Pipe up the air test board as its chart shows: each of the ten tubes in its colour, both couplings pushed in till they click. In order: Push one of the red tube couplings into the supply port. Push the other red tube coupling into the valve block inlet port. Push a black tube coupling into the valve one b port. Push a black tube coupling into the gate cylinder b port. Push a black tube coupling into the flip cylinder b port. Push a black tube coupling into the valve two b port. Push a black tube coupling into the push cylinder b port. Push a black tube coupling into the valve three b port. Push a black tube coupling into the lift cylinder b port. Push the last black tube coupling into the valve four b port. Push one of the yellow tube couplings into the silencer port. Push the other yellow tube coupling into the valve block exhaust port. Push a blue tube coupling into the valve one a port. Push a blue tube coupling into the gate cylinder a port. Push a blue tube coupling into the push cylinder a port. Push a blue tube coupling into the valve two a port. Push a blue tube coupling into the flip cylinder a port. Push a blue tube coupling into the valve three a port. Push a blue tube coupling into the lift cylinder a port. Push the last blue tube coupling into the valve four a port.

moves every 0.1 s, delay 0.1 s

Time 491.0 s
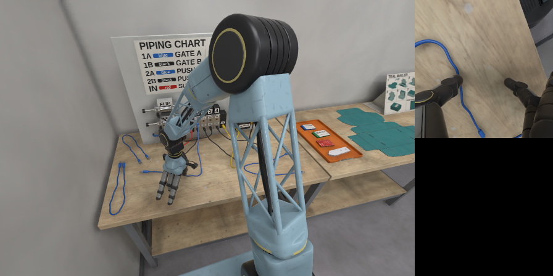C539 R463677380498600497462496408084t500445676i530625657m500553678r470622659e517520328 E484540

hold
hold
hold
R500495500
R499488500t500502500m500498500r500502498
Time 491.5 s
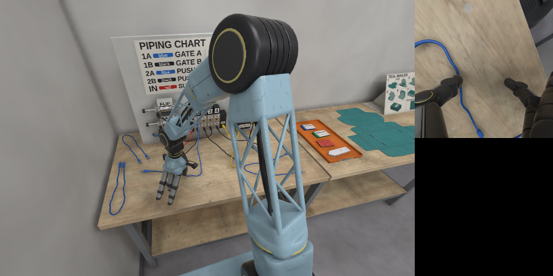C539 R463676379498600497462496408084t500445676i530625657m500553678r470622659e518520328 E484540

R497477501t500505500m500495500
R494468503500500501500t500509497m500491496
R488460505t500511491m500489490r500503497
R482457507500500501500t500512486m500489486
R473465510501500502500t500511485m500490486
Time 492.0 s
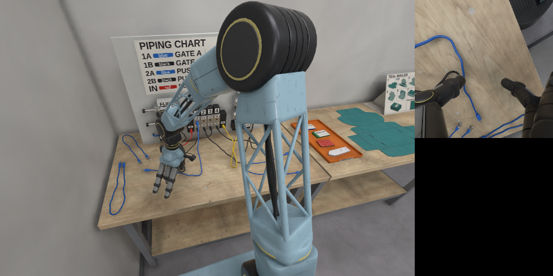C539 R459660381497600497462496407063t500455671i530625657m500541671r470621660e521515319 E484540

R466475513501500503500t500511489m500490491e491502500
R457487516501499504500m500490496
R451495517501499505500m500490499
R449500519501499505500t500503500m500495500
R450503519502499505500t500503501m500496500
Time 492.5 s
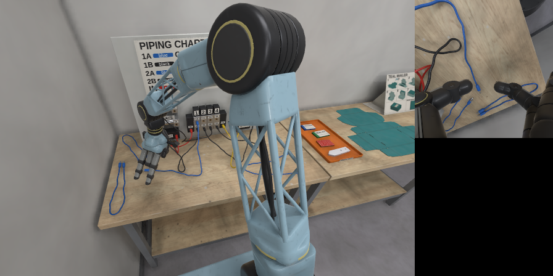C539 R437650389491600499463495407034t500468656i530625657m500526660r470621660e514519325 E484540

R453509518502499505500t500505502
R458516517502500505500t500504500i500499500m500498499
R467523516501500504500t500507498i500497503m500492496r500501499
R475525514501500503500t500501500i500500499m500499500r500504496
R485521510501500503500t500501499i500500501m500497499r500503497
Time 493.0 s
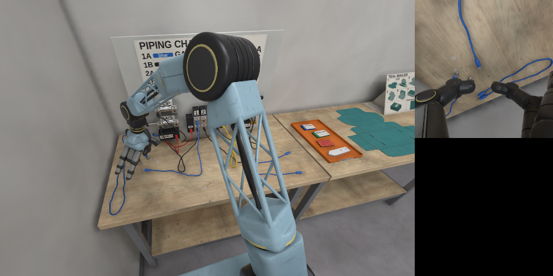C539 R414658398484599500465494407023t500474657i530624658m500521658r470620661e502530338 E484540

R492515506t500500501i500500499m500504502r500505496
R497508502i500503497
Ri500502498
hold
hold
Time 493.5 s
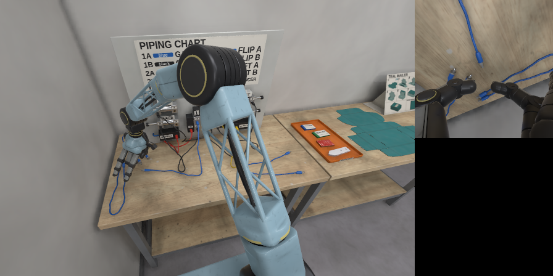C539 R411663400482598501465494407025t500474658i530625657m500523660r470624657e501533341 E484540

R504505501501500501500t500498500m500502500
R508510500501501503500
R513515500500502505500
R515518500500502506500
R513517500500501505500
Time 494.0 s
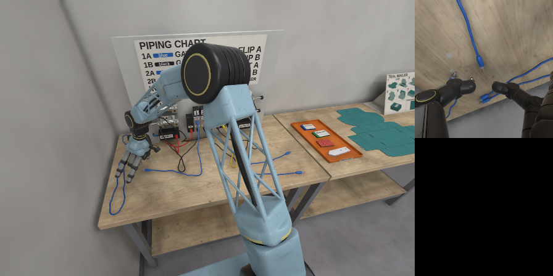C539 R415668401477597502463493407029t500473658i530625657m500525660r470625657e505533343 E484540

R509512500500501504500
R505506500
R502502500
hold
hold
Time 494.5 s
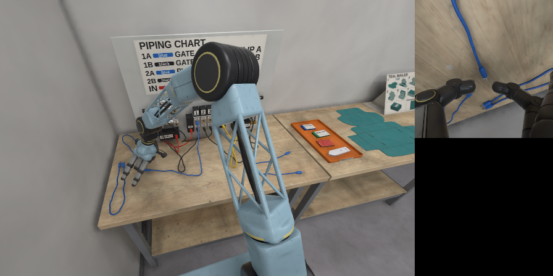C539 R418673401473596502462492408029t500473658i530625657m500525660r470625657e508533345 E484540

R501506499501500503500
R501512499502500506500
R502517499503499507500
R502518499503499507500
R501514499
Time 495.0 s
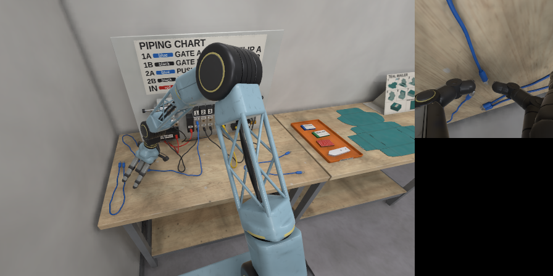C539 R418679400465594505464492407029t500473658i530625657m500525660r470625657e512535349 E484540

R501509500500500502500
R500506500
R501505500
hold
hold
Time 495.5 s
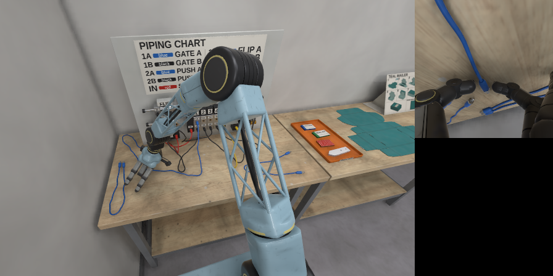C539 R418683400462592506464491407029t500473657i530625657m500525660r470625657e513537351 E484540

R500500500t500502500m500498500
Rt500506500m500495500
R500501500
Rm500495500
Rm500495500
Rt500502501m500495500
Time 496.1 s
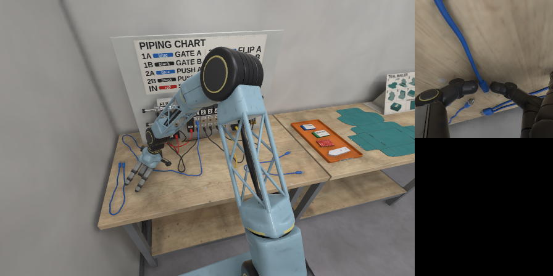C539 R418683400462592506464491407018t500478657i530625657m500520660r470625657e513537351 E484540

Rt500502500m500495500
Rt500503500m500495500
Rt500504500m500495500
Rt500504500m500495500
Rt500502499i500499501m500495497r500499501
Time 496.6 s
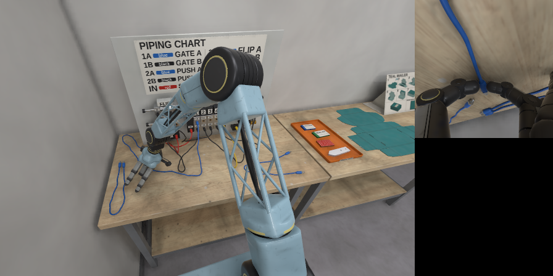C539 R418683400462593506464491407010t500481658i530625657m500514661r470625657e513537351 E484540

Rt500507495i500494505m500485490r500496503
Rt500513492i500493506m500476483r500493506
Rt500511493i500492506m500481487r500493506
Rt500509496i500492506m500484491r500492506
R500500500t500507497i500492506m500487493r500492506
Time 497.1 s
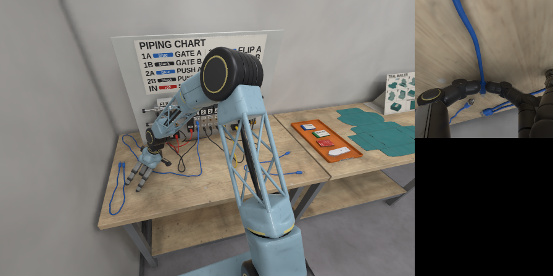C539 R418683400462593506464491407007t500482657i530618663m500512660r470618663e513537351 E484540

R500501500t500508496i500492505m500485491r500492506
R500502500t500510495i500492505m500482489r500492505
Rt500512494i500492505m500480487r500492505
R500503501t500513493i500492505m500477485
Rt500515492i500492505m500475483r500493504
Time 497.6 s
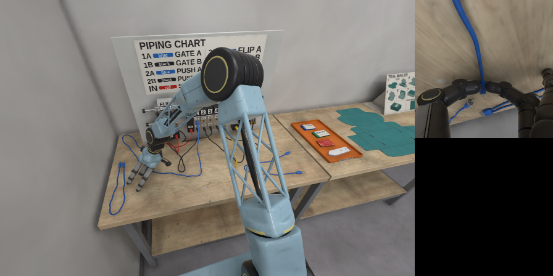C539 R418683400462592505464490407006t500482657i530614665m500512660r470606671e513538352 E484540

Rt500516491m500474482
Ri500492505
Rr500497501
R500503500502500500500
Ri500492505m500473481r500498501
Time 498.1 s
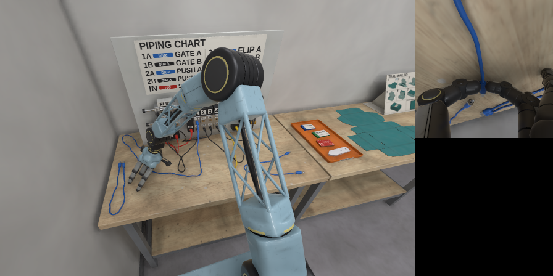C539 R418683400462592505464490407006t500483657i530613665m500512660r470598675e513538352 E484540

Rr500496501
hold
R500502500
R500499500e494496494
R500492501
R500483501i500492505
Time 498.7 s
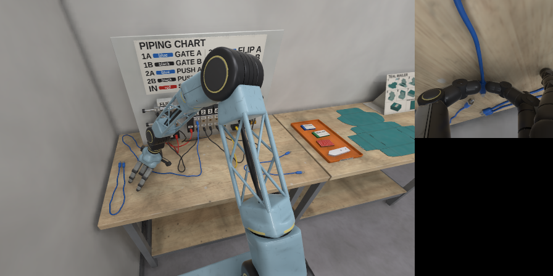C539 R418682400462592505464490407006t500483657i530609668m500512660r470594676e513537350 E484540

R501472500t500514492i500493504m500475483r500500501
R502463499501501500500t500511494i500492504m500480487r500497502
R506456498500503500500t500507496i500492504m500485491r500495502
R510451498499505500500i500494503m500486491r500497501
R515449498498507499500i500496503r500500499
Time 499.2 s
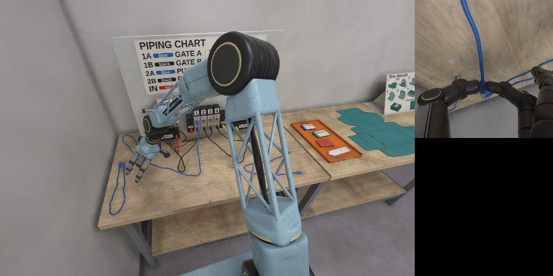C539 R421661400462592508460491409006t500482657i530598674m500512660r470591678e519526338 E484540

R518450497498508499500t500509495i500496502m500483489r500503499
R523456499497511499500t500511494i500497502m500481487e512477464
R530463501496514500500t500512493m500478485r500502499
R537474504496517500500t500514492m500476483
R544485507495521500500t500516491m500474481r500501500
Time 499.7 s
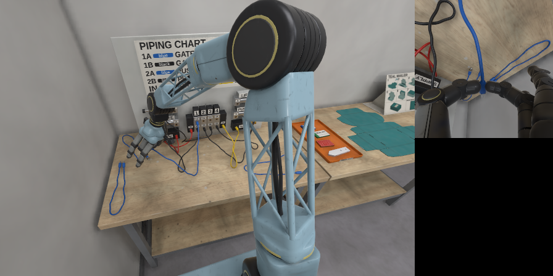C539 R435639400465593511440487421006t500482657i530594676m500512660r470593676e526514320 E484540

R549493509494524500500
R552498511494525500500t500517490m500472480
R551501513495525501500
R546502517496523501500
R534503524496518501500
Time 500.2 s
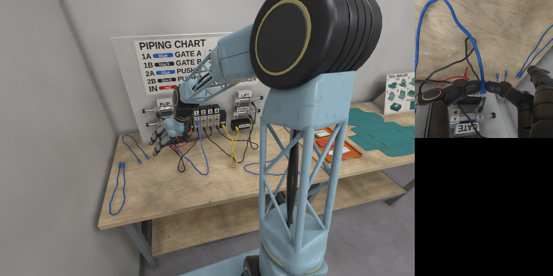C539 R462638407469594517412479458006t500483658i530594676m500512661r470595677e532510311 E484540

R521505532497513500500
R508508540498508500500t500516491m500474481r500499500
R498508543m500473481
R493507541t500515492m500475483
R492506536t500514492i500499500m500476483
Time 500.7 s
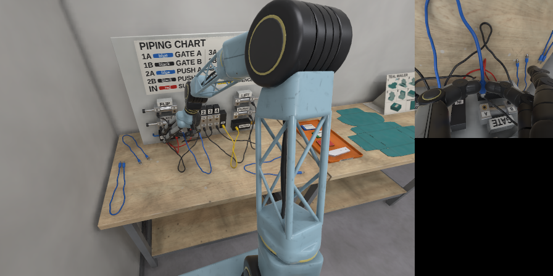C539 R466641427471594517407477470006t500483658i530594676m500512661r470593677e531517326 E484540

R493505532m500475483
R494504528m500476483
R494504522501501500500t500512493m500478485
R494503517t500509495i500498501m500483489r500498501
R495503510i500499501m500484490r500499501
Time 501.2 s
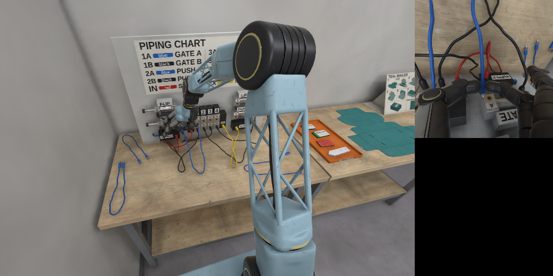C539 R462644441471594518407477471006t500483658i530593677m500512661r470594677e528524338 E484540

R495503505i500500501m500485491
R493504500t500511494i500502499m500482489r500501500
R491506498t500512493m500480487
R492507497t500514492m500477485r500501499
R493506496m500478486r500499500
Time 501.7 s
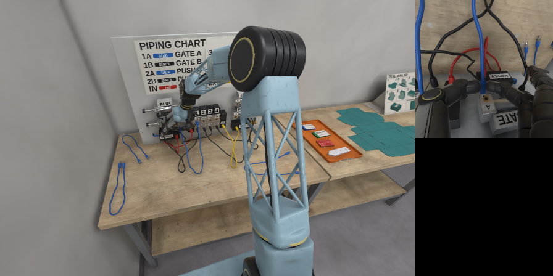C539 R458647442471594519407477471006t500483658i530594676m500512661r470594677e526526340 E484540

R495504497t500510494i500498501m500483490r500498501
R496503499t500510495i500499501r500499500
R498502500t500511494m500481489
Rt500513492i500501500m500478486r500500499
Rt500515491m500476484
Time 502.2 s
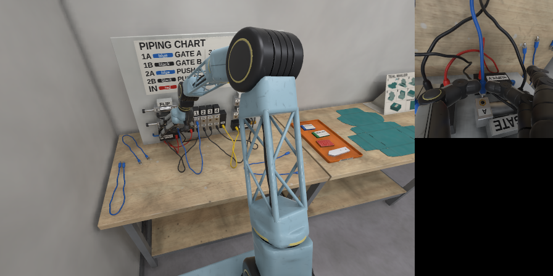C539 R457648441470594519407476471006t500483658i530593677m500512661r470594676e526526340 E484540

Rt500517490m500474482r500501500
Rt500518489m500471480
R499498502499499501500
R499496504497499502500m500471479
R500495506496499503500t500516491i500499500m500475483r500498501
R499495506497499504500
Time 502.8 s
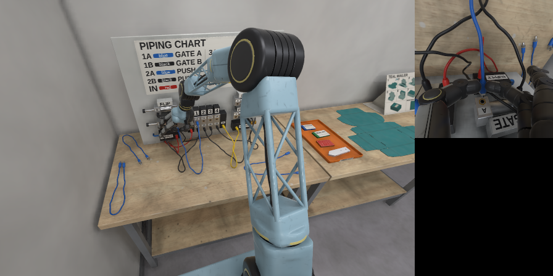C539 R456647442468593516408473470005t500483658i530594677m500512661r470595676e528527342 E484540

R500497506t500517489i500500499m500473481r500499500
R499499504499500501500t500519488m500470479
R498500502r500501500
Ri500501500
Rm500470478r500501500
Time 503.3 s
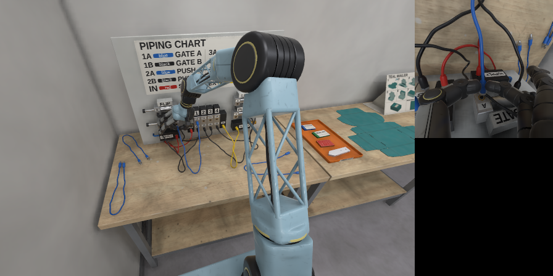C539 R456646444465593514409470470005t500483659i530593676m500512662r470594676e529529344 E484540

hold
hold
R501500501500502501500
R501500502
R501500502500502501500
R500501502
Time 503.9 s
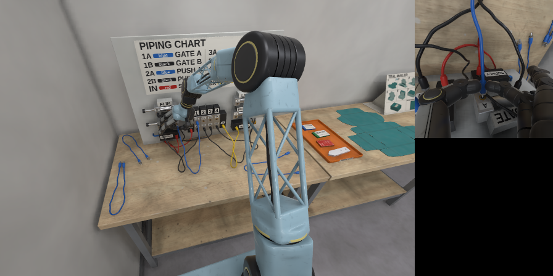C539 R456646445464592515409469471005t500483659i530594676m500512662r470595676e530528344 E484540

R499501503500500500500
R498501504
R499501504
R499500504
R499499506
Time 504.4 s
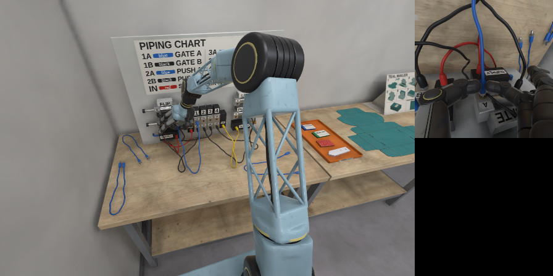C539 R456646446464592515409469471005t500483659i530594676m500512662r470595676e529529345 E484540

R498499507e494503502
hold
hold
hold
hold
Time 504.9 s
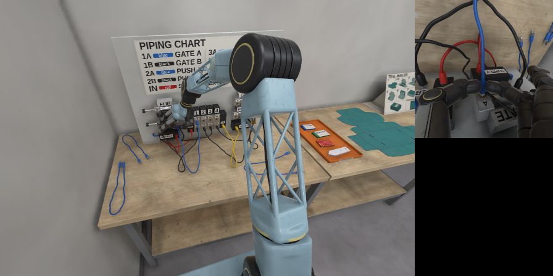C539 R455646447464592515410469470005t500483659i530594676m500512662r470595676e528529345 E484540

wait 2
R499499505
R499499506
R499499507
Ri500501500
R499499506t500514491i500508496m500478485r500506497
R499500504t500508496i500517491m500490493r500518490
R499502501502502501500t500499499i500522487m500503498r500521488
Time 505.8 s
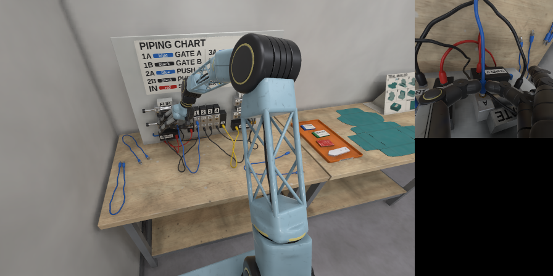C539 R455646447464592515410469470005t500483659i530601673m500512662r470600674e528529346 E484540

R498504497505502502500t500502499i500520487m500501498r500524484
R497506494507502503500t500499499i500515488m500504499r500519485
R497506492506501502500t500496500i500509492m500505499r500516486
R498504494504500501500t500495500r500511489
Rm500503500
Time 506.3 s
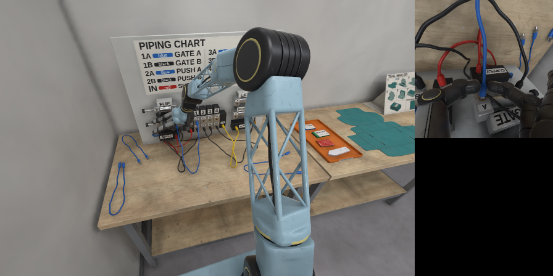C539 R455648445461588525410469468014t500480658i530624657m500518659r470627655e530526341 E484540

Rm500500501
Rt500502500r500501499
Rt500506500m500495500r500498502
R500499499m500495500r500497503
Rt500499500m500495500
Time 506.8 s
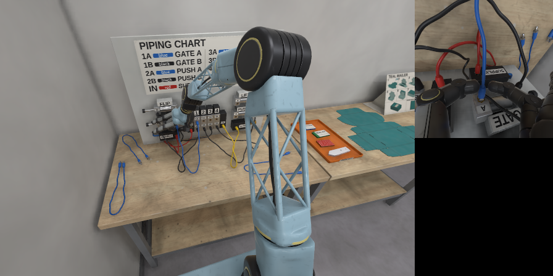C539 R455648445461588526410469468010t500482658i530625657m500516660r470625657e530526341 E484540

Rm500495500
Rt500502498i500499501m500495497
Rt500511495i500496504m500486491r500497503
Rt500517491i500493506m500478485r500493506
Rt500518490i500492506m500476483r500491508
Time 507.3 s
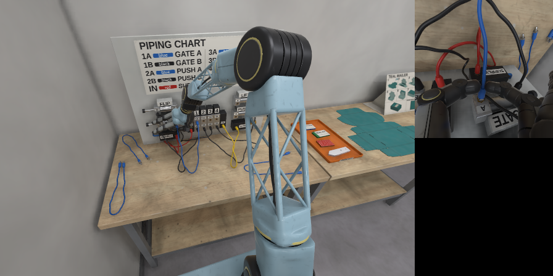C539 R455648445461588526410469468004t500483657i530622660m500511659r470621660e530526341 E484540

Ri500492506m500476484r500492506
Ri500492506r500492506
Ri500492505r500494504
Rt500516491i500492505
Ri500492505m500475484
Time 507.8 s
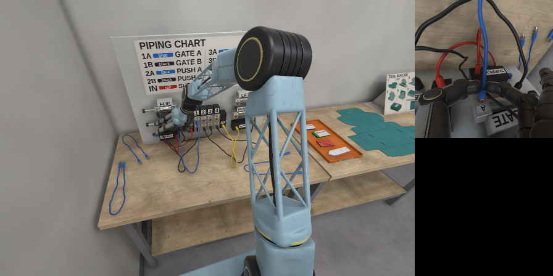C539 R455648445461588526410469468003t500484657i530609668m500511659r470606671e530526341 E484540

Ri500492505r500502499
Ri500492505
R499499501t500517490i500491504
R499499502i500493504
R499498503
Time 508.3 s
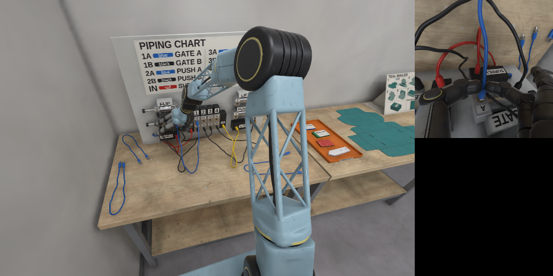C539 R454648445461588526410469468003t500485657i530597675m500511659r470607671e530526341 E484540

R499498505
R499498506
R498499507
R498499508
R498500508
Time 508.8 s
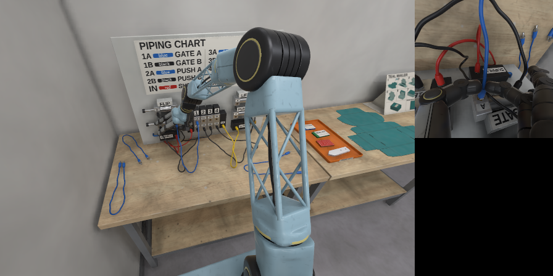C539 R454647446461588526410469468003t500485657i530595677m500511659r470607671e530527342 E484540

R498500508
R498500507
hold
hold
Rt500514492i500503498m500478486r500502498
R499499505t500509496i500514492m500487493r500508494
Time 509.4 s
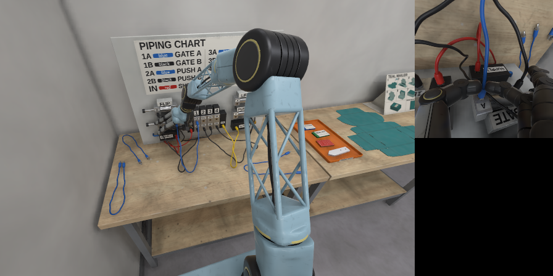C539 R454647447461588526410469468003t500485657i530596676m500511659r470607671e530527343 E484540

R499499503t500498500i500522486m500502499r500510493
R499500501t500492501i500520487m500510501r500518485
R500499499t500489501i500517487m500514501r500517486
R501498495t500489501m500513501r500514487
R503495489t500493500i500507495m500506500r500512488
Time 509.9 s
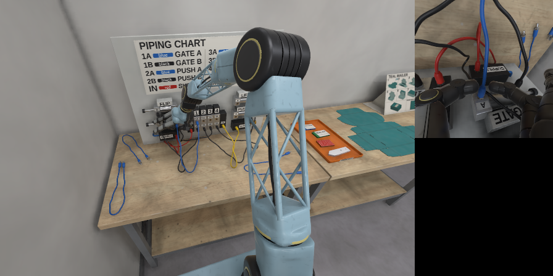C539 R454647446461588526410469468024t500475658i530621659m500523660r470622659e530526341 E484540

R504491483t500498500m500501500
R505483477t500501500m500498500
R506476472t500500501m500500501r500507492
R507466473t500496500m500504500r500507492
R509461478t500492500m500508500r500505494
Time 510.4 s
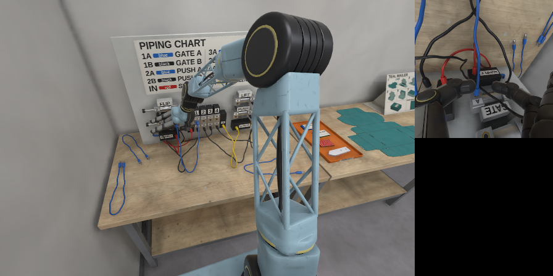C539 R457636433461588526410469468029t500473658i530625657m500525660r470625656e533518328 E484540

R514462484499500499500t500490502m500510502r500501499
R522467488499501498500t500488507m500511507r500499500
R532476489499501497500t500490509m500510509
R541485487499501496500
R547491486499501495500r500503497
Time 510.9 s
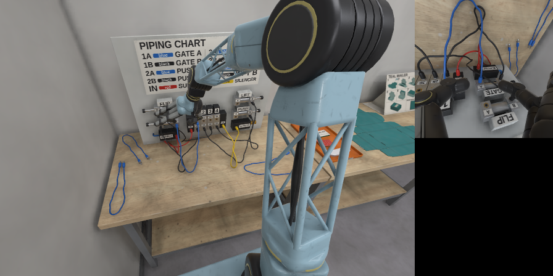C539 R471621426465590527409473469058t500458666i530625657m500540669r470620661e537510311 E484540

R551494484498501495500t500498502r500503497
R552495484498501495500t500498501r500503497
R552495484499502495500t500500499
R552496483499502494500r500503497
R551496484499501494500r500503497
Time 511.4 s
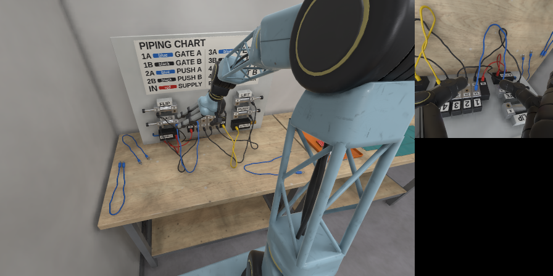C539 R499618417473593526406481472061t500456668i530625657m500541669r470618663e540506296 E484540

R552496485498501495500r500503497
R552496484498502495500
R552495484499502494500r500505496
R552495484499502494500
R552495484498502494500
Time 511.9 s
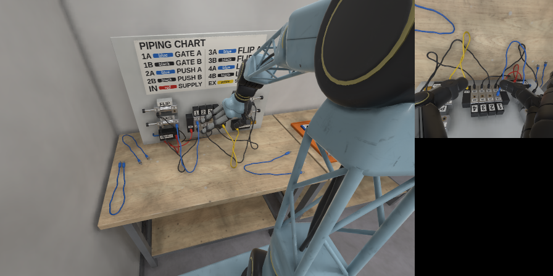C539 R527615408482595526404489475060t500457667i530625657m500541669r470618663e540504284 E484540

R552494484498502495500r500505496
R551492484498502495500r500505496
R550491484498502494500
R545490487499502495500
R538491489499502496500r500502498
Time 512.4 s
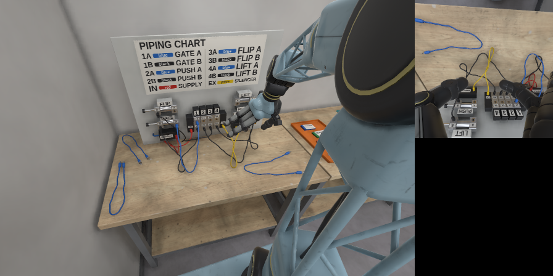C539 R554611400491597524403497478060t500457667i530625657m500541669r470623659e540503277 E484540

R527494492499501496500
R516496495
R507498498
R503499500
hold
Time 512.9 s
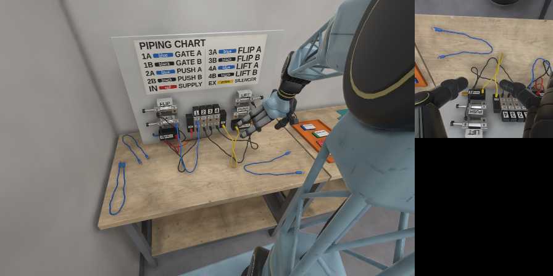C539 R562609397494597524402500478060t500457667i530625657m500541669r470623659e540503275 E484540

R500500500
R500500500499501500500t500502498m500498498r500502498
R503502502496502499500t500505492m500494492
R506505506491504498500t500508491m500491491
R512509511485507498500t500510493m500490493
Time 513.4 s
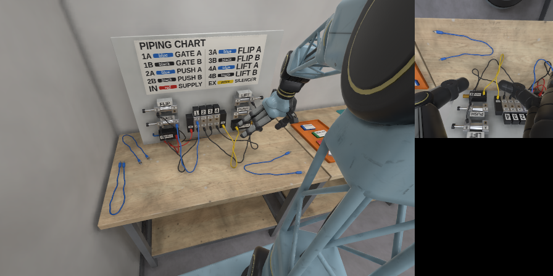C539 R564610398497598517402500482049t500462661i530625657m500535663r470622660e542503280 E484540

R517513515481510498500m500490497
R523517518481513499500t500505499m500494499
R527519520484516499500t500503501m500495500
R531522521489519500500t500503501m500497500
R534525523494521501500t500504501m500497500
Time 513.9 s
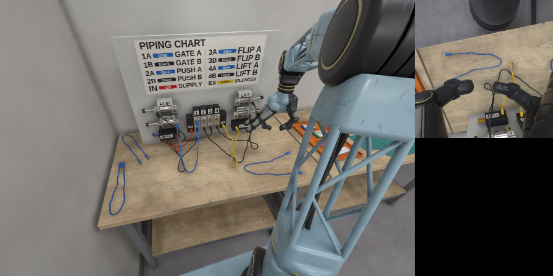C539 R576619407498599488400499509031t500470657i530625657m500525660r470622660e553510310 E484540

R537527523498522501500t500505500i500499501m500498499
R537527524500522501500t500508498i500496503m500492496r500499500
R537526524501522500500t500502500i500500499m500499500r500503497
R537526524501522500500t500501499i500499501m500495499r500502498
R537527524502522500500t500498501i500503498m500504502r500505496
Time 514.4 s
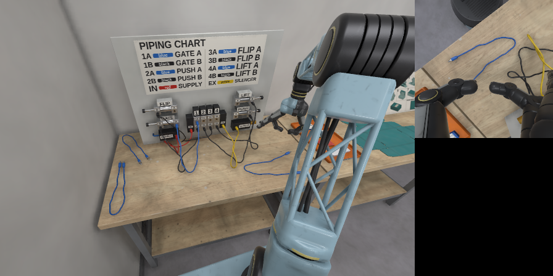C539 R596633420490599488413498549021t500476657i530623658m500521659r470620662e564521329 E484540

R538527524502522500500r500505496
R536526523505522498500
R535526523508522494500r500503497
R530526519511520489500
R525529516512517486500r500501499
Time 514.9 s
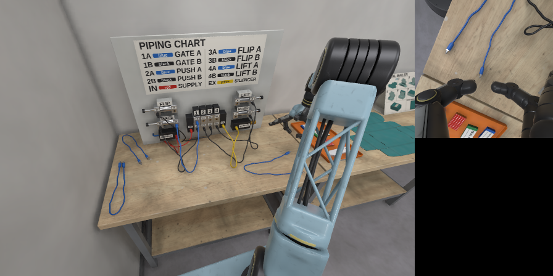C539 R616649433495600500440496580025t500475658i530624658m500524660r470624658e571530340 E484540

R517530512511512486500
R510528508509507488500
R505523504506504492500
R501516501
R500509500
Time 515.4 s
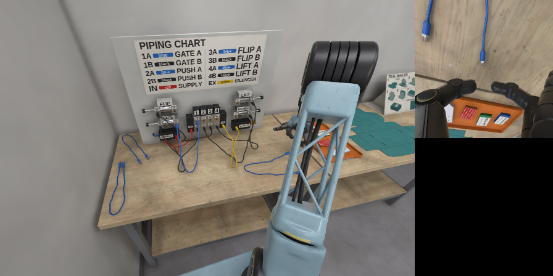C539 R622662437512599512451495587026t500474658i530624658m500524660r470625657e567532344 E484540

hold
hold
R499500500
hold
hold
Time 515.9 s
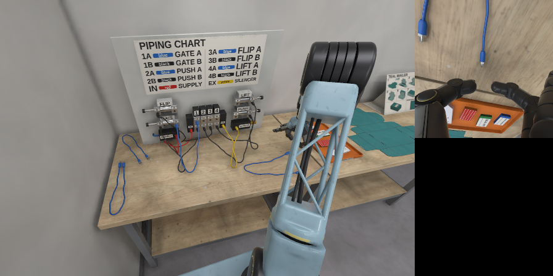C539 R622663437512598512451495587026t500474658i530624658m500524660r470625657e567532344 E484540

R499500500
hold
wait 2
R497504498501500499500
R493509495503500498500
R488515492504500497500
